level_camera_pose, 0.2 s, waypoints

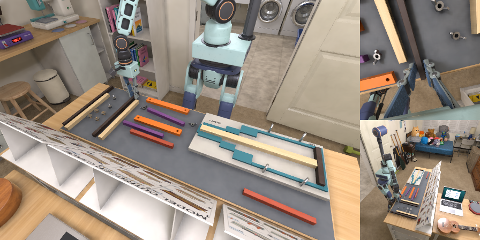R -256 568 771, 0 100 0, -90 0 43, 22. Base. Camera 610, -1 71 71, 100 1 0
R436642443500600500410500543022 B500500500

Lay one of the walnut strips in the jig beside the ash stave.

R436640443500600500410500543028
